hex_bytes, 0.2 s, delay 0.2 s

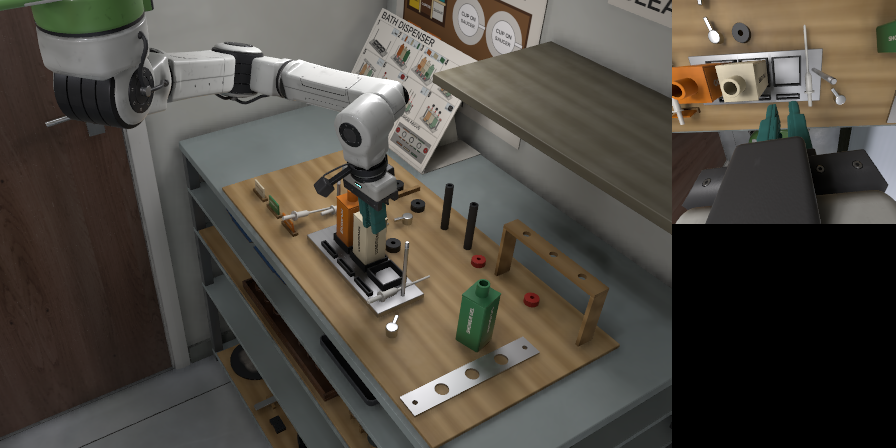R 75 773 1006, 12 99 11, 62 1 -79, 14. Base. Camera 950, 0 61 79, 100 0 0

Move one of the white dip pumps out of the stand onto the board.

7658B197C802751837DA8800800800
